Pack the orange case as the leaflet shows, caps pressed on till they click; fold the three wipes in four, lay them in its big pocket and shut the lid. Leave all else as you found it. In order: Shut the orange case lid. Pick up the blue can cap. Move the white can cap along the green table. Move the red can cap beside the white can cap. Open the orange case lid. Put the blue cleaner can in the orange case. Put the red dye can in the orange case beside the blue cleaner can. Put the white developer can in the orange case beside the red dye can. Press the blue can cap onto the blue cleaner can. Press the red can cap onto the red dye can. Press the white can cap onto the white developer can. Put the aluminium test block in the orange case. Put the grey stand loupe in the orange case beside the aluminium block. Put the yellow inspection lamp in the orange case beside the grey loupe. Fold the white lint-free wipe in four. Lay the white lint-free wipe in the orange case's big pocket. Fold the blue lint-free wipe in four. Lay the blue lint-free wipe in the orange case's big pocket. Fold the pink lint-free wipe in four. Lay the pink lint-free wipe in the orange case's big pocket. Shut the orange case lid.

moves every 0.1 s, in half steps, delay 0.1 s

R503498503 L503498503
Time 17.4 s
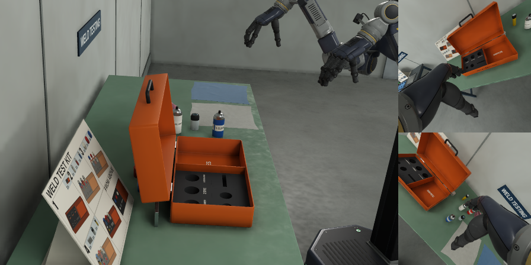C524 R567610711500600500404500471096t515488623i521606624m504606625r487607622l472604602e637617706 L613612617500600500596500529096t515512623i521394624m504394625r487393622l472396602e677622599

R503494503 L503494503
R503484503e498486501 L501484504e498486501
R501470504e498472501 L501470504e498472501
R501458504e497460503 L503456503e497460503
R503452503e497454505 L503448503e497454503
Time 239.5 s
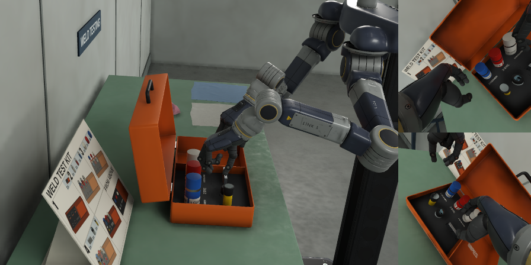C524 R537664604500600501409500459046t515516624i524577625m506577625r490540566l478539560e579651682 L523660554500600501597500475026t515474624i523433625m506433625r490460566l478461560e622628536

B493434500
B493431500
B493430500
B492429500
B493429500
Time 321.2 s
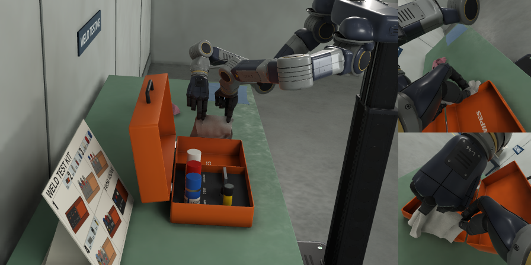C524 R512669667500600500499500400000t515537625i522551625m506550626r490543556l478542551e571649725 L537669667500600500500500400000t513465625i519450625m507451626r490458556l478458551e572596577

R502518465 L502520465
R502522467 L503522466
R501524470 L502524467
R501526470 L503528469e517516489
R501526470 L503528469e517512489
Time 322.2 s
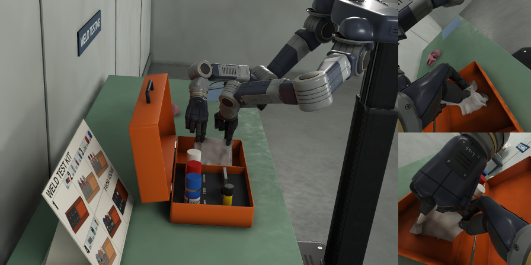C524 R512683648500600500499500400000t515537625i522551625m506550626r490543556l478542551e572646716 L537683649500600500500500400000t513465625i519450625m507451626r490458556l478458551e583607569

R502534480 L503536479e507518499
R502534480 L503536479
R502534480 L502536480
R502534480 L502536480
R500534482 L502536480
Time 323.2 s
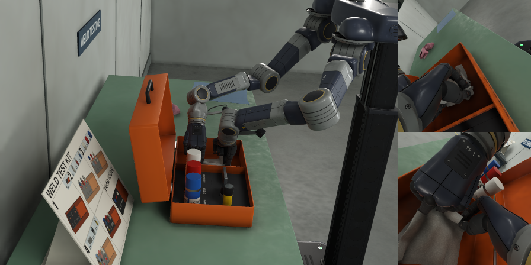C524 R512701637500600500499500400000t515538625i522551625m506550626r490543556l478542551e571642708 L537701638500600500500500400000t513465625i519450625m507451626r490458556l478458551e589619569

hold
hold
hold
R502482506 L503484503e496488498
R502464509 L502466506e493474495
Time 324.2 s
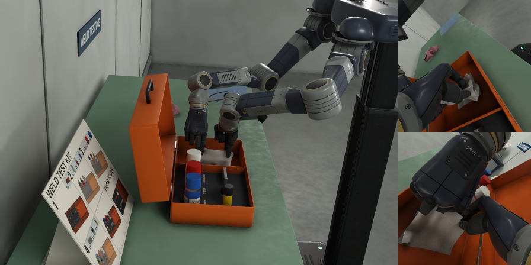C524 R512687639500600500499500400000t515538625i522551625m506550626r490543556l478542551e571643711 L537687640500600500500500400000t513465625i519450625m507451626r490458556l478458551e589610567

R502434524 L504436523e490464500
R502436527 L503436526e491468502
R503434529 L502436527e487468506
R504436530 L503438529e484464506
R503438534e490500503 L503442532e485466507
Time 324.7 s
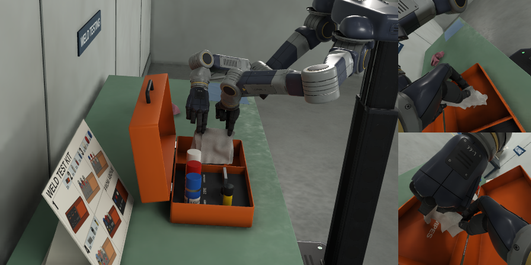C524 R512670645500600499499499400000t515538625i522551625m506550626r490543556l478542551e569642714 L537670646500600500500500400000t513465625i519450625m507451626r490458556l478458551e587600567

R500444541e486490514 L502446540e479470512
R502450550 L502454550e473474517
R501466561 L503468557e465480524
R501476567 L504478564e460484530
R502484568 L504486567e457486536
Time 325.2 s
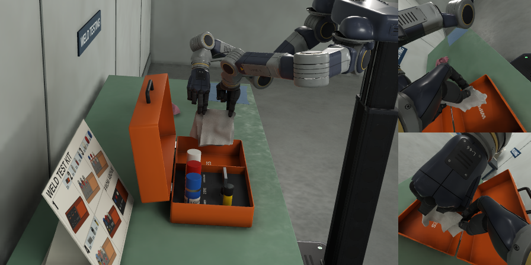C524 R512658657500600499499499400000t515538625i522551625m506550626r490543556l478542551e567642719 L537658658500600500500500400000t513465625i519450625m507451626r490458556l478458551e580591571

R503492570 L502492568e455494540
R502498571 L502498568e455494543
R503506570 L504508567e456498544
R502518566 L503520563e459504545
R503528560 L503530557e462514545
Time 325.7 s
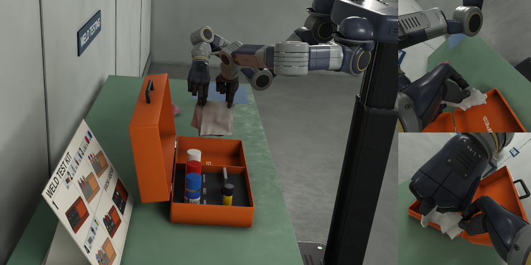C524 R512657675500600499499499400000t515538625i522551625m506550626r490543556l478542551e568646727 L537657676500600500500500400000t513465625i519450625m507451626r490458556l478458551e568588582

R502540543 L504540539e473520533
R502542524 L502544522e484522518
R503536513 L503538510
R502524506 L504528505
R503512503501498502500 L503516503
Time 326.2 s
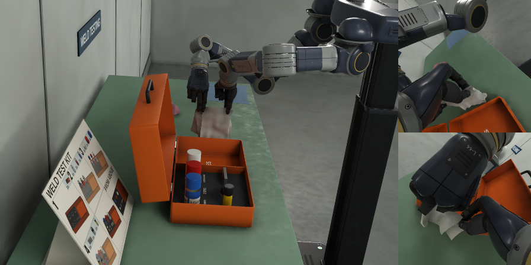C524 R512667683500600499499499400000t515538625i522551625m506550626r490543556l478542551e572652732 L538667684500600500500500400000t513465625i519450625m507451626r490458556l478458551e562592589

L503506500
R501500502500500500500
hold
R503498500
hold
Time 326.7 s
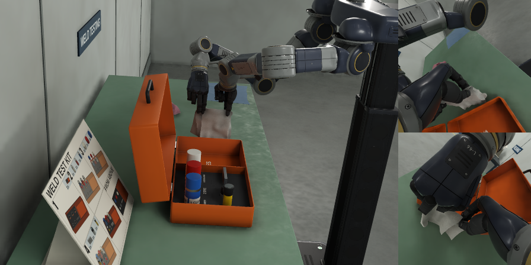C524 R512669684500600500500500400000t515538625i522551625m506550626r490543556l478542551e573652732 L537668684500600500500500400000t513465625i519450625m507451626r490458556l478458551e562593590

hold
hold
hold
hold
hold
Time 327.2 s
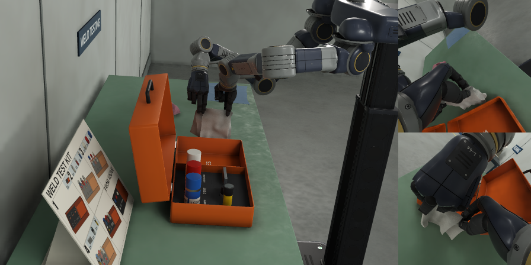C524 R513669684500600500500500400000t515538625i522551625m506550626r490543556l478542551e573652732 L537669684500600500500500400000t513465625i519450625m507451626r490458556l478458551e562593590

R500508500 L503508500
R502518499 L502518499
R502528493 L502528493
R503530487 L503532487
R501524476 L504524476e510514487
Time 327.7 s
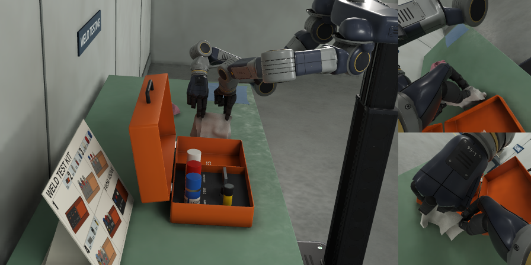C524 R512674682500600500500500400000t515538625i522551625m506550626r490543556l478542551e575654732 L537674683500600500500500400000t513465625i519450625m507451626r490458556l478458551e562597589

R502514467 L503514466e516510479
R502508462 L504510461e523512471
R502506462 L504508461e522514474
R501508463 L502510462e522508474
R502514465 L503514466
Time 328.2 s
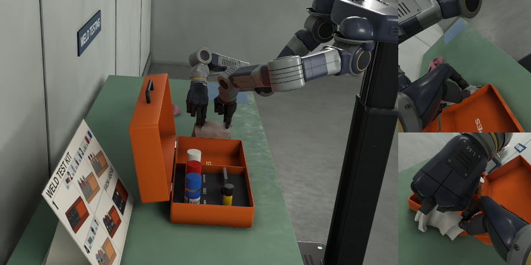C524 R512677673500600500500500400000t515538625i522551625m506550626r490543556l478542551e574652728 L537677673500600500500500400000t513465625i519450625m507451626r490458556l478458551e566599583

R502520467 L503520469
R501522470 L503524469
R501524473 L501526470
R501526473 L503526472
R501528476 L502528475
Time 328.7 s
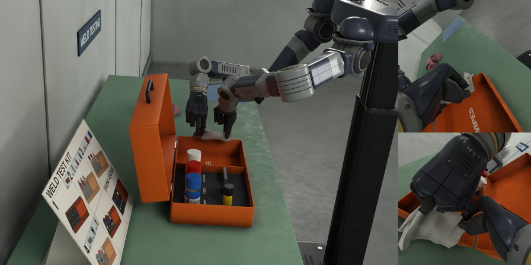C524 R512684664500600500500500400000t515538625i522551625m506550626r490543556l478542551e574652725 L537684664500600500500500400000t513465625i519450625m507451626r490458556l478458551e572604578

R502530477 L502532477e511520494
R503532482 L503534482e509518495
R503534485 L503534485
R501536486 L503534485
R501534486 L503536485
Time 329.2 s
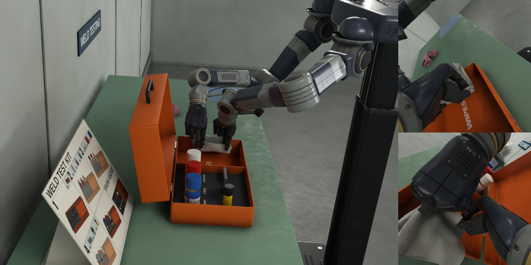C524 R513693658500600500500500400000t515538625i522551625m506550626r490543556l478542551e575652722 L537693659500600500500500400000t513465625i519450625m507451626r490458556l478458551e576610576

R502528480 L502532480
R501524473 L502524475
R502516467 L503516466e518512490
R502508465 L503510463e518504487
R501504463 L502506462e518502487
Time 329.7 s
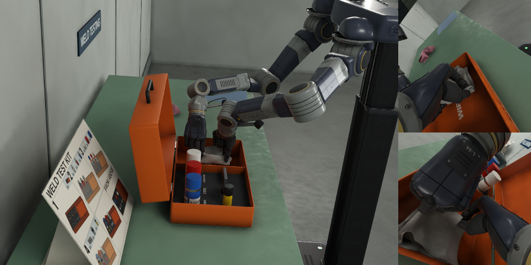C524 R513700650500600500500500400000t515538625i522551625m506550626r490543556l478542551e574650718 L537700651500600500500500400000t513465625i519450625m507451626r490458556l478458551e580616574

R501504463 L502506462
R501504463 L502506462
R503504463 L503506463
R502504467 L503504466
R501504473 L503502472
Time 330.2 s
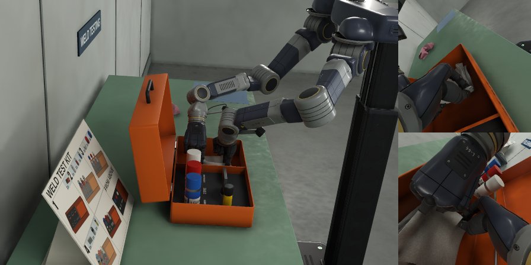C524 R513702640500600500500500400000t515538625i522551625m506550626r490543556l478542551e572644711 L537702640500600500500500400000t513465625i519450625m507451626r490458556l478458551e587617570

R501500479 L502502480
R501500486 L501504486
L502502493
hold
hold
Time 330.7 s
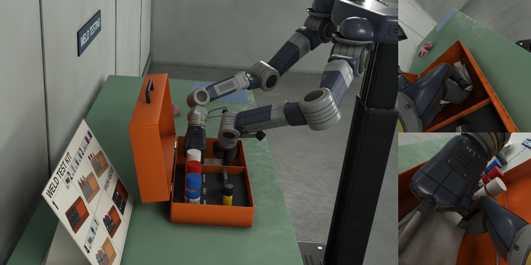C524 R512703635500600500500500400000t515538625i522551625m506550626r490543556l478542551e570639706 L537703636500600500500500400000t513465625i519450625m507451626r490458556l478458551e590618568

R503498503
Rt503525489i499490495m499488493r500500501l500500501 Lt504472489i501513495m498512493r500500501l500500501
Rt501512495i501500498m500499497r500498504l501498502 Lt503485494i503503498m499501496r500502502l501502502
Rt500495499i502514501m501513499r500497508l500499504 Lt502502498i504486501m500486499r500502505l500501504
Rt499487500i501516500m501516499r500498505l500498505 Lt501509499i502481500m499482499r500502509l500502505
Rt499483501i500516500m500518500l500499504 Lt501512500i501481500m499482500l500501504
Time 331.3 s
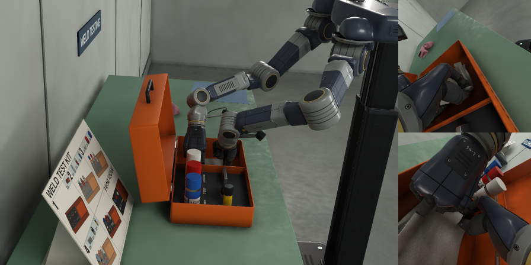C524 R512703635500600500500500400004t516538623i524558625m506556624r490541561l478540554e570639706 L537703636500600500500500400005t515464623i523445627m507444624r490460559l478460554e590618568

Rt499489501i500508500m500510501r500500502l500500502 Li500489499m500490501l500500502
Rt500496500i500503500m500509501l501500502 Lt500504501i500496500m500497501l501500502
Rm500507501r500500502 Li500500499
Rt500501500i500499500m500507501r500500502 Lt500499500i500501500m500501500
Rr500500502l500500502 L503498500l500500502
Rm500507501
Rm499507501
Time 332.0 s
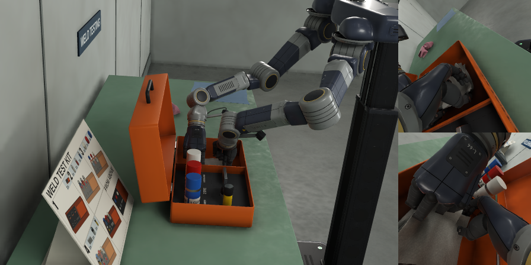C524 R512703636500600500500500400028t515525624i524569625m507567625r490540566l478539559e570640707 L538703636500600500500500400029t515475624i524431625m506431625r490460566l479460559e590618568

hold
Rm499507501
Rm500508501
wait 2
R502480493 L501486502e494488499
R503464495 L501472502e496478495
R503446495 L503458500e499474493
R506440498 L504448502e502468490
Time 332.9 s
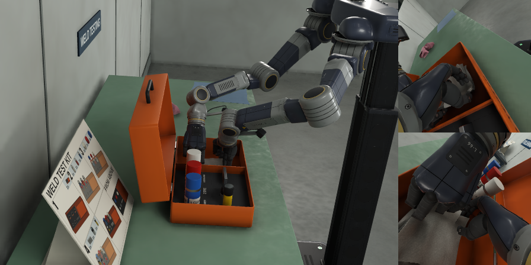C524 R512700636500600500500500400029t515525624i524568625m506569625r490540566l478540559e571640707 L537700636500600500500500400028t515475624i524432626m506431625r490460566l478460559e589615568

R506442511m500499500 L505442506e501466492
R507442520m500495500 L506442511e499464493
R508444525m500494499 L509444514
R508446525 L509446514
R506446526 L509446514
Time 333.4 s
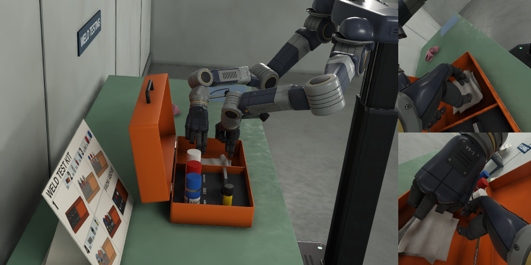C524 R513684638500600500500500400029t515525624i524568625m506571626r490540566l478540560e571643711 L539685637500600500500500400028t515475624i524432626m506431625r490460566l478460559e590606565

R508448525m500499500 L509446514e500470497
R508452525 L510450512e497466500
R506458523 L509458511
R506468516 L506468511
R505478512 L504478507
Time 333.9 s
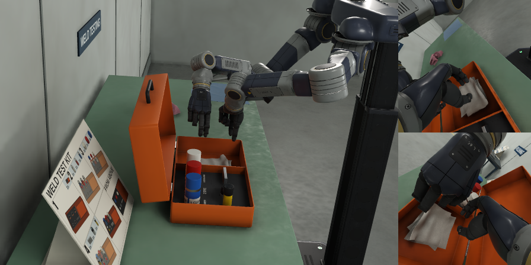C524 R514671645500600500500500400028t515525624i524568625m506568625r490540566l478540560e570643714 L540671640500600500500500400028t515475624i524432626m506431625r490460566l478460559e591597564

R504488507 L503488503
hold
R501498502
hold
hold
hold
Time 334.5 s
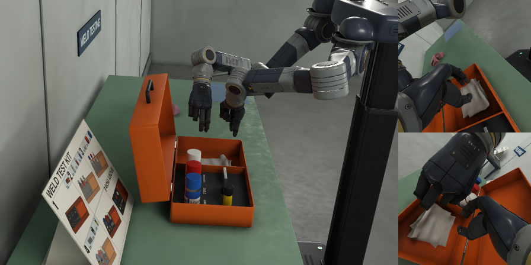C524 R514669646500600500500500400028t515525624i524568625m506568625r490540566l478540560e569643715 L541669641500600500500500400028t515475624i524432626m506431625r490460566l478460559e591596564

L503498503
L502498506
hold
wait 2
B500498500
B499493500
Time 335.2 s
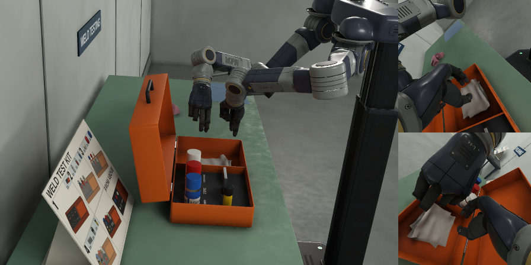C524 R514669646500600500500500400028t515525624i524568625m506568625r490540566l478540560e569643715 L541669641500600500500500400028t515475624i524432626m506431625r490460566l478460559e591596564

B499486500
B499478500
B498471500
B497464500
B497457500
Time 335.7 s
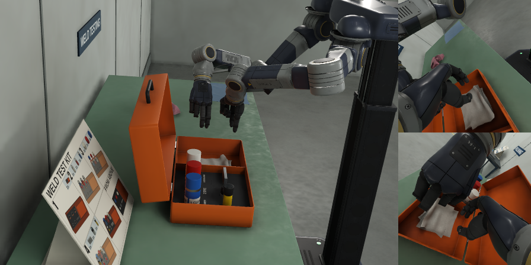C524 R515669657500600500500500400028t515525624i524568625m506568625r490540566l478540560e570643724 L541669652500600500500500400028t515475624i524432626m506431625r490460566l478460559e591596573

B496451500
B496447500
B496442500
B495438500
B495434500
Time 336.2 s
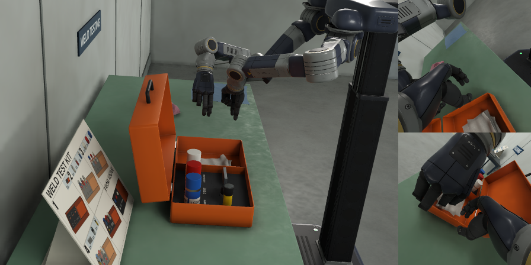C524 R518669686500600500500500400028t515525624i524568625m506568625r490540566l478540560e572643751 L544669681500600500500500400028t515475624i524432626m506431625r490460566l478460559e594596601

B495432500
B495430500
B495429500
B495429500
B495430500
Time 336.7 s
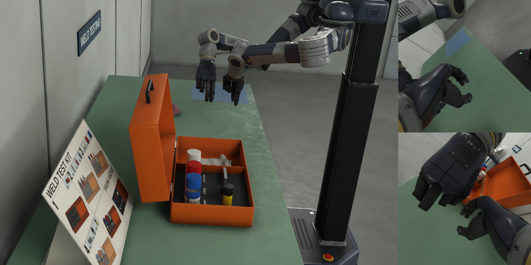C524 R520669724500600500500500400028t515525624i524568625m506568625r490540566l478540560e575643789 L547669719500600500500500400028t515475624i524432626m506431625r490460566l478460559e597596638

B495432500
B495434500
B495437500
B495440500
B496445500
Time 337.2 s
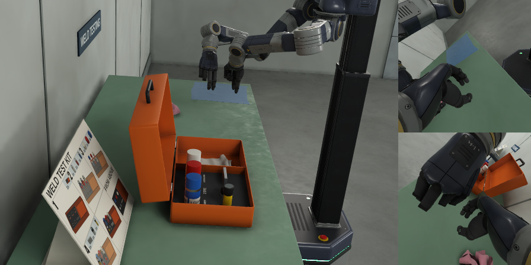C524 R523669760500600500500500400028t515525624i524568625m506568625r490540566l478540559e578643826 L550669756500600500500500400028t515475624i524432626m506431625r490460566l478460559e600596675

B496450500
L502500499 B497456500
B497462500
B498469500
B498476500
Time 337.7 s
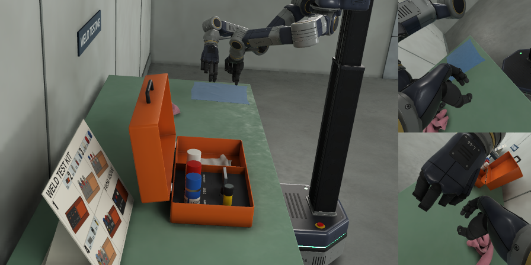C524 R525669786500600500500500400028t515525624i524568625m506568625r490540566l478540560e580643852 L552669781500600500500500400028t515475624i524432626m506431625r490460566l478460559e602596702

B499484500
B499491500
hold
hold
hold
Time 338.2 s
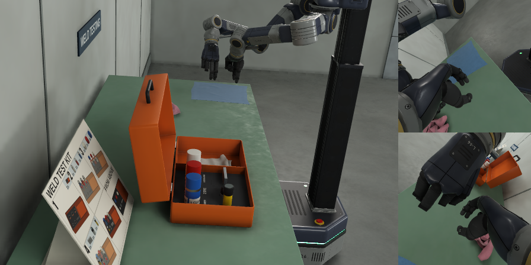C524 R526669792500600500500500400028t515525624i524568625m506568625r490540566l478540560e581643860 L552669787500600500500500400028t515475624i524432626m506431625r490460566l478460559e602596710

hold
hold
hold
hold
hold
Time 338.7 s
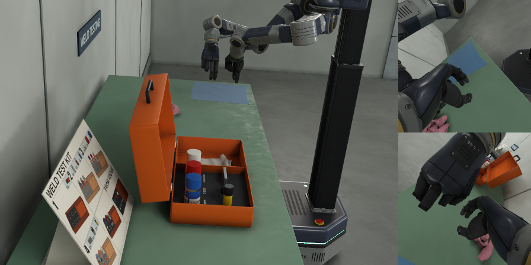C524 R526669791500600500500500400028t515525624i524568625m506568625r490540566l478540560e581643860 L552669787500600500500500400028t515475624i524432626m506431625r490460566l478460559e602596710

hold
Le504530499
L503498503e512562498
Le514576501
Le514580507
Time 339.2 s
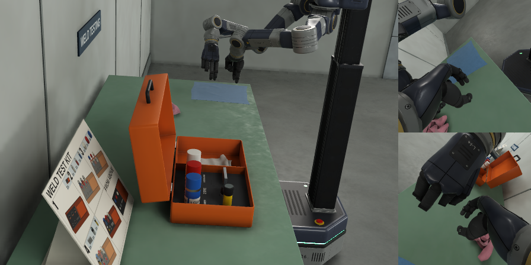C524 R526669791500600500500500400028t515525624i524568625m506568625r490540566l478540560e581643860 L552669787500600500500500400028t515475624i524432626m506431625r490460566l478460559e604602709

Le513580513
Le513580518
Le510578525
Le507576530
Le507574536
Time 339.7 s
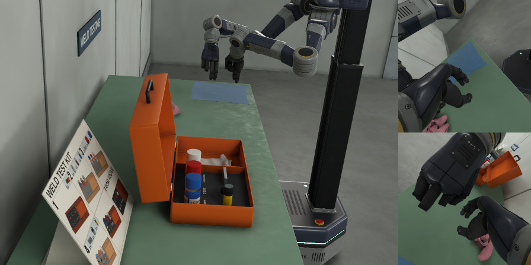C524 R526668791500600500500500400028t515525624i524568625m506568625r490540566l478540560e581643860 L552668787500600500500500400028t515475624i524432626m506431625r490460566l478460559e608624713

R502498506t500495500i500504500m500505500 Lt500504500i500496500m500496500e504568539
R504500523500506500500t500489500i500511500m500511500 L501500504500498500500t500511500i500489500m500490500e503546529
R503502544500512500500 L504500507500494500500m500490500e503526519
R501504567500516500500 L503500510498490501500e505514509
R501506582500520500500 L502500512498486501500
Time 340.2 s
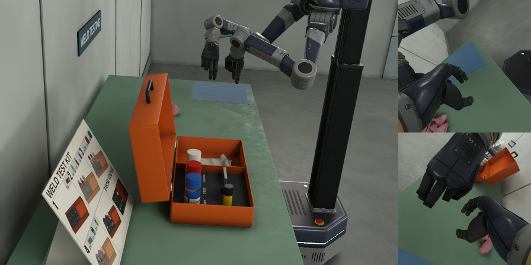C524 R526669798500600500494500400048t515516624i524578625m506578625r490540566l478540560e582646863 L552669787500600500503500400047t515484624i524422626m506422626r490460566l478460559e611639721

R503506588500522500500 L502500512500486500500
R503506588500524500500 L502500512500486500500
R503506588500524500500 L503502510500486500500
R502506590502522499500 L502502512500486500500
R502506587502522499500 L502502512500486500500
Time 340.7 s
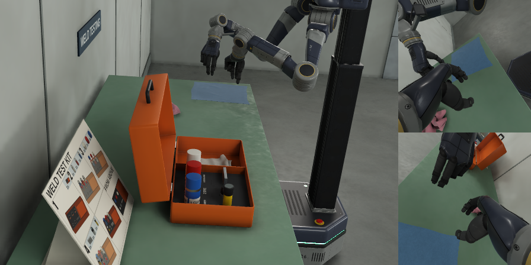C524 R526671821499600500472499404050t515514624i524579625m506579625r490540566l478540560e590656874 L552669790500600500517500401050t515486624i524421626m506420625r490460566l478460559e613642722

R504506583500522500500 L500502513500484500500
R505508574500524500500 L498504517500482500500
R508510566502526499500 L497508521500478500500
R512512555502528499500 L492512525500474500500
R514514548500528500500 L492514528500472503500
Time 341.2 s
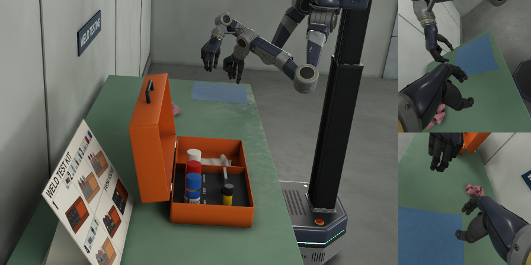C524 R527673842500600500451500413050t515514624i524579625m506579625r490540566l478540560e599662881 L551671794501600500534500406050t515486624i524421626m506420625r490460566l478460559e614645723

R514514545500528500500 L492514530500470503500
R516514544501528502500 L490514532500470500500e494514515
R516514541501528502500 L490516532500470500500
R515514543500528500500 L489516530500470500500
R515514543500528500500 L489516530500470500500
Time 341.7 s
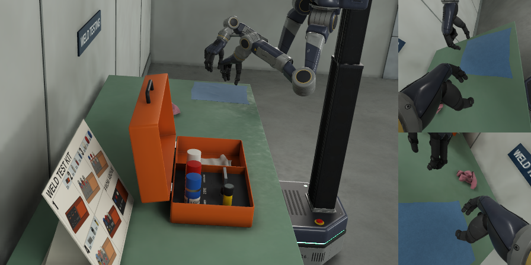C524 R531678854499600500429499429050t515514624i524579625m506579625r490540566l478540560e610667882 L548676802500600500559500420050t515486624i524421626m506420625r490460566l478460559e614649728

R515514543500528500500 L490516529498470501500
R515514543500530500500 L492514530500470503500
R515514543500530500500 L490514532501468502500
R515514543500528500500 L489516530500468500500
R516516541502528499500 L489518530498470501500
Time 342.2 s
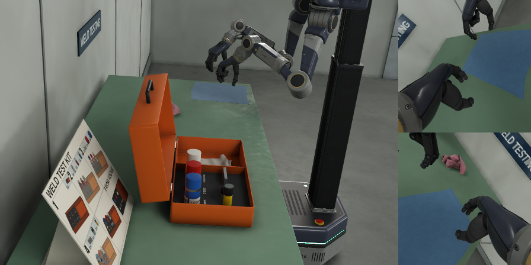C524 R534682865500600500412499452050t515514624i524579625m506579625r490540566l478540560e620670883 L544680810500600501580500440050t515486624i524421626m506420625r490460566l478460559e612655737

R516520541502528499500 L490520532498470501500
R516522541500528500500 L492524530500470500500
R516528541500528500500 L493530532500470500500e489514537
R516534538500530500500 L494538534500468500500e491514539
R516538538501530502500 L495542535500468503500e493514542
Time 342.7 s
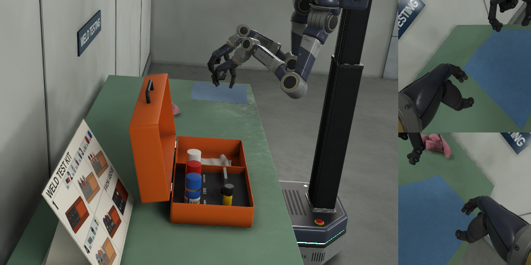C524 R538688877500600500403500477050t515514624i524579625m506579625r490540566l478540560e630671883 L541687819501600500594499466050t515486624i524421626m506420625r490460566l478460559e609660747

R517538536501528502500 L497542534500470503500
R517536533500526500500 L498538533500474500500
R513532528500522500500 L497534528500478500500
R509524521500516500500 L498526520501482502500
R509516514500512500500 L500516513501488502500
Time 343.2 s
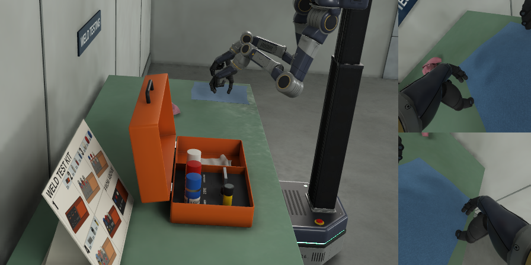C524 R542698886500600500400500501050t515514624i524579625m506579625r490540566l478540560e641671882 L540698828500600500600500490050t515486624i524421626m506420625r490460566l478460559e606663758

R505506506 L501508507500494500500
hold
hold
L502498499
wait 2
L502498499
R502500499 L502498496
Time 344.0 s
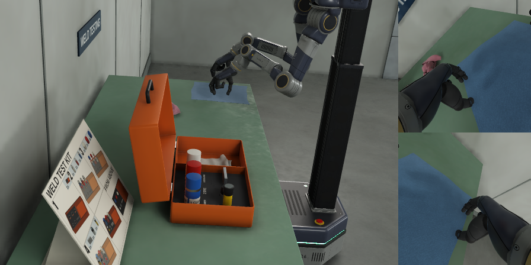C524 R542700887500600500400500505050t515514624i524579625m506579625r490540566l478540560e642671882 L540700829500600500600500495050t515486624i524421626m506420625r490460566l478460559e605663760

hold
L502500499
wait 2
R503504500 L503504500
R503512500 L501512502
R503518500 L501518502
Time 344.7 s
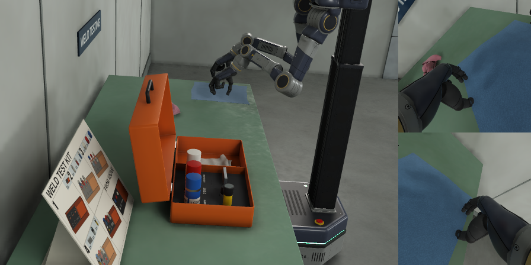C524 R542701887500600500400500505050t515514624i524579625m506579625r490540566l478540560e643671882 L540701829500600500600500495050t515486624i524421626m506420625r490460566l478460559e606663760

R502522499 L501522502
R500522500 L500522500
R500520500 L500518500
R501512502 L502514499
R503508500502502499500 L503510500
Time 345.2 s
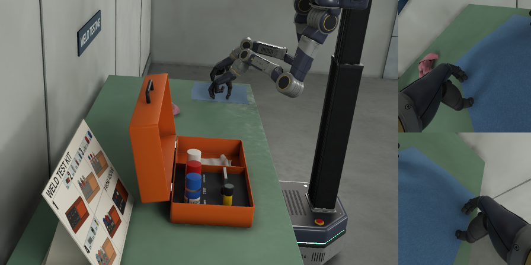C524 R542707887500600500400500505050t515514624i524579625m506579625r490540566l478540560e644671881 L539706829500600500600500494050t515486624i524421626m506420625r490460566l478460559e608664760

hold
R502504499500500500500
hold
hold
Rt501505500i500496500m500496500 Lt500495500i500504500m500504500
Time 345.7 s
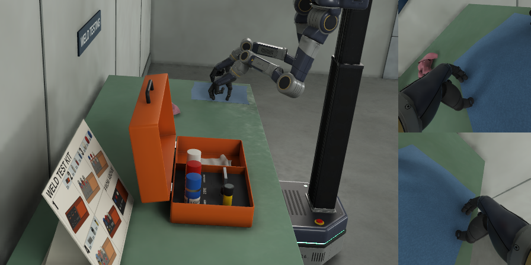C524 R542707887500600500400500505050t515514624i524579625m506579625r490540566l478540560e644671881 L539707829499600500600501495050t515486624i523421625m506421625r490460566l478460559e608664760

Rt500506500i500495500 Lt500494500i500505500m500505500
Rm500496500
Rt500505500i500495500m500496500 Lt500496500i500505500m500505500
Rt500504500i500495500m500496500 Lt500496500i500505500m500505500
Rt500504500i500495500m500496500 Li500505500
Rt500504500i500495500m500496500 Lt500496500i500505500m500505500
